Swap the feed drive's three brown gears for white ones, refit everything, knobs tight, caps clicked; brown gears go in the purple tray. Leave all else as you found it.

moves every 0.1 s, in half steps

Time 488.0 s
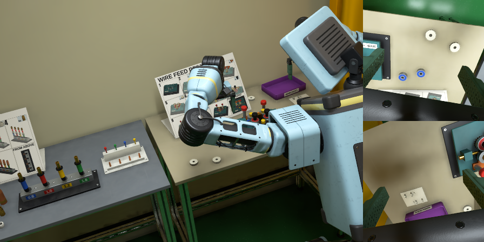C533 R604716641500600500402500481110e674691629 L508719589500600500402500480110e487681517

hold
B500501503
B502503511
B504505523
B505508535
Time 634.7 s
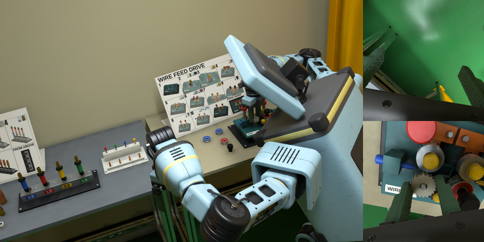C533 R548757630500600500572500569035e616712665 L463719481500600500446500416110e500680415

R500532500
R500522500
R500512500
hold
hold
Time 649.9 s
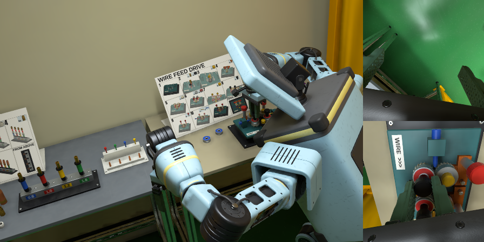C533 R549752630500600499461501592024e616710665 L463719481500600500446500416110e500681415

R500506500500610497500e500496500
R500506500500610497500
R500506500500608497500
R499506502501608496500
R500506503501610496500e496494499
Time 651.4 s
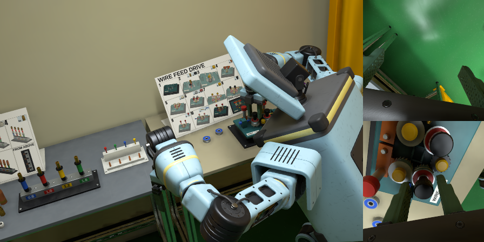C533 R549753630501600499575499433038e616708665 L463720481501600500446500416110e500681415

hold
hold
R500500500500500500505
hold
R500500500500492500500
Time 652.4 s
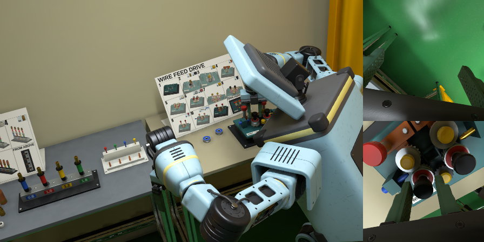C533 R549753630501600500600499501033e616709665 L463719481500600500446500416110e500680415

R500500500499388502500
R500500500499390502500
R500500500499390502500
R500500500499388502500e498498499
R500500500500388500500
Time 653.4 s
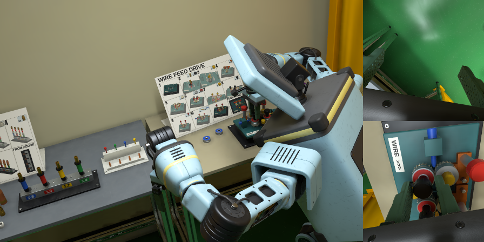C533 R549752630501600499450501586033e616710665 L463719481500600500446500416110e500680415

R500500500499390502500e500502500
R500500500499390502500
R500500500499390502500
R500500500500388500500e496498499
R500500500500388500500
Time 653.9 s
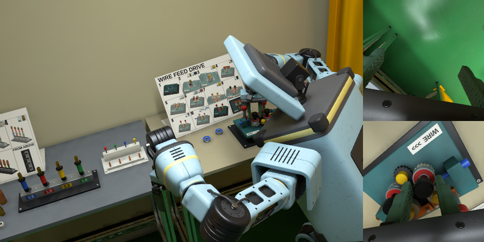C533 R549753630501600499400501500033e615711665 L463719481500600500446500416110e500680415

R500500500499390502500
R500500500497390500500
R500500500497390500500e500498500
R500500500499396502500
R500500500500434500500
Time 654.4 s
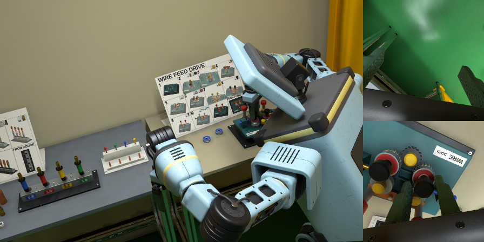C533 R549752630501600499447500415033e615712665 L463719481500600500446500416110e500680415

hold
hold
R500500500500500500467
hold
hold
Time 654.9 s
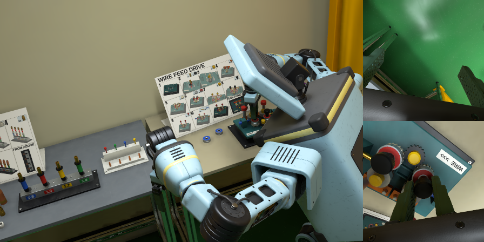C533 R549753630501600499457500410024e615712665 L463720481501600500446500416110e500680415

hold
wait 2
R500500500502546501500
R500500500503594500500
R500500500501610498500
R502500501501610498500e504496501
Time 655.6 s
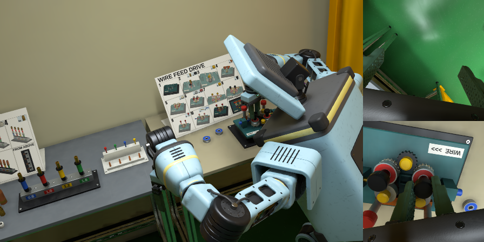C533 R549753630501600499416500446024e615712665 L463719481500600500446500416110e500680415

R502500501503610497500
R502500501503610497500
R502500501503612497500e496494499
R502500501503612497500
R502500501503610497500
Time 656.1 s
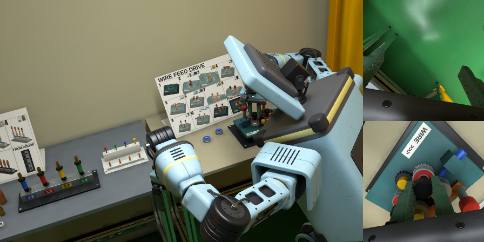C533 R549753630500600499411500545024e616711665 L463720481500600500446500416110e500681415

R502500501501610496500e496492499
R502500501501612496500
R500500500500612497500
R500500500500610497500
R502500501501610496500e497496500
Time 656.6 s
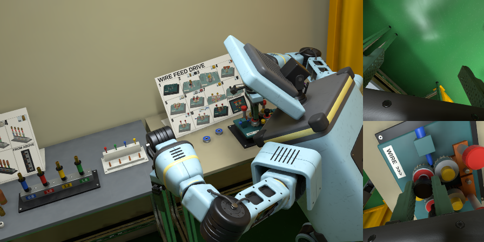C533 R549753630500600499493501600024e616710665 L463719481500600500446500416110e500680415

R502500501501612496500
R502500501501612498500
R500500503501612498500e498494499
R500500503503612497500
R500500503503610497500
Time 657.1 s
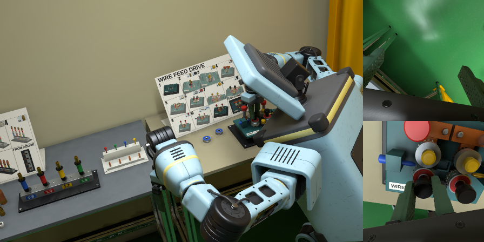C533 R549753630500600499583500556024e616709665 L463719481500600500446500416110e500680415

R502500501503610497500e496494499
R502500501503612497500
R502500501503612497500
R502500501501610496500e496492499
R502500501501604496514
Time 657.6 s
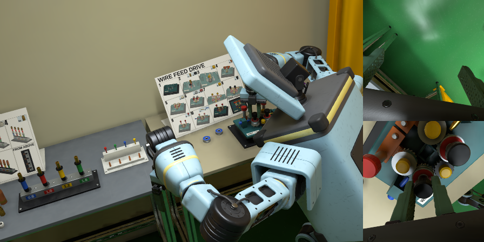C533 R548753630500600499591500458024e616708665 L463719481500600500446500416110e500680415

R502500501501566496509
hold
hold
R500500500500492500500
R500500500499454502500
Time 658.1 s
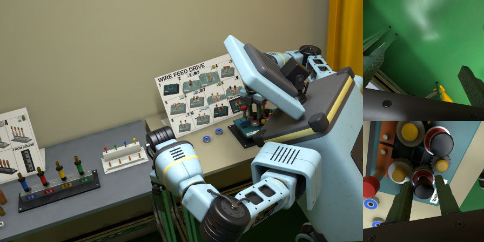C533 R549753630501600500576499435033e616708665 L463720481500600500446500416110e500680415

R500500500499412502500
R500500500499392502500e498498499
R498500499499390502500
R500500500499390502500
R500502500500388500500
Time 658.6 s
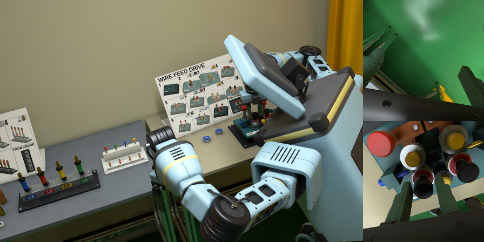C533 R549753630501600499597500522033e616709665 L463720481500600500446500416110e500680415

R500500500499388502500
R500500500499390502500e500502500
R500500500499390502500
R500500500499390502500
R500500500499390502500e498500499
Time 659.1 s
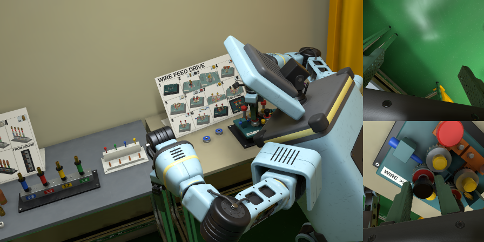C533 R549753630501600499530500595033e616710665 L463719481500600500446500416110e500681415

R500500500499388502500
R500500500499388502500
R500500500500390500500e496500499
R500500500500390500500
R500500500497390500500
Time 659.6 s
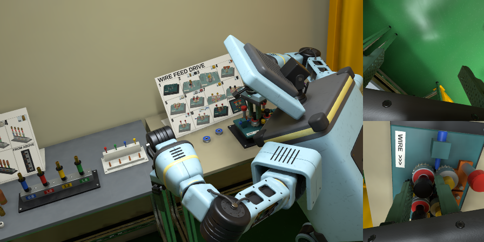C533 R549753630501600500433501574033e615710665 L463719481500600500446500416110e500680415

R500500500497390500500
R500500500499388502500e500500500
R500500500499388502500
R500500500499390502500
R500500500499390502500e498498499
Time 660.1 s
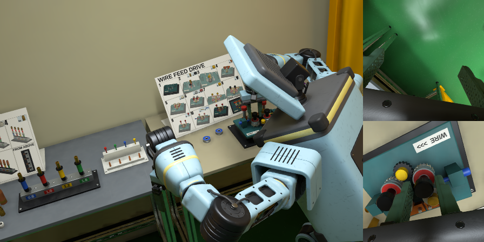C533 R549753630501600499402500480033e615712665 L463720481500600500446500416110e500681415

R500500500499388502500
R500500500497388500500
R500500500498398499500
R500500500500436500500
hold
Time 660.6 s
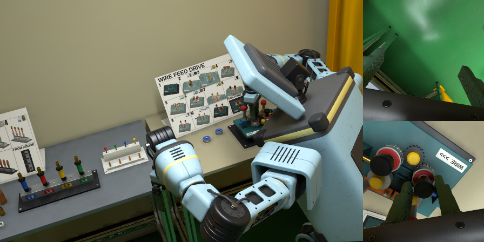C533 R549753630501600499455500411033e615712665 L463720481500600500446500416110e500680415

R500500500500496500500
R500500500500500500467
hold
hold
hold
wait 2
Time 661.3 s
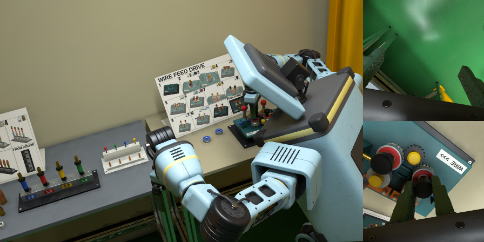C533 R549753630501600499456500410024e615713665 L463720481500600500446500416110e500680415

R500500500500546500500
R500502500501592498500e500492500
R500502500501610498500
R502502501501610498500
R502502501503610497500
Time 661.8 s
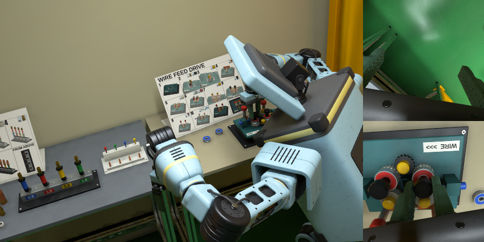C533 R549753630500600499407500464024e616712665 L463720481500600500446500416110e500680415

R502502501503610497500e496496499
R502502501503612497500
R500502500503612497500
R500502500501610496500e497494500
R500502500500610497500
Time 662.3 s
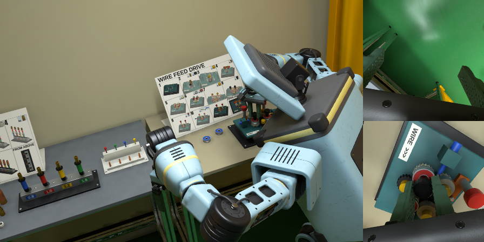C533 R549753630500600499422500562024e616711665 L463719481500600500446500416110e500680415

R500502500500612497500
R502502501500612497500
R502502501500610497500e498492499
R500502500501610496500
R500502500500612497500
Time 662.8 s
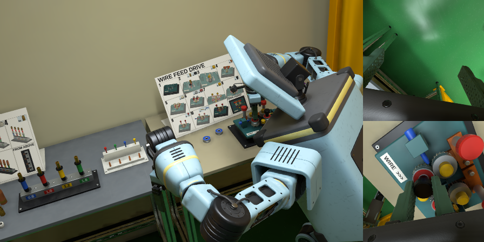C533 R549753630500600500514500599024e616710665 L463720481501600500446500416110e500680415

R499502502501612498500
R500502503501612498500
R500502503501612498500e498494499
R500502503503610497500
R502502501503610497500
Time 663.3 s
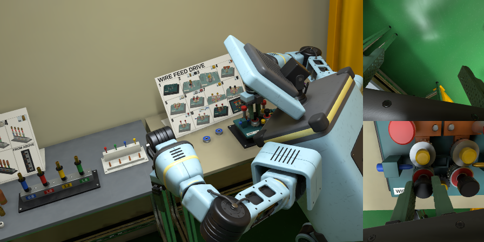C533 R549753630500600499592501538024e616709665 L463720481500600500446500416110e500680415

R502502501501612496500e496492499
R502502501501612496500
R502502501501610496500
R502502501501602496515
R502502501501566496509
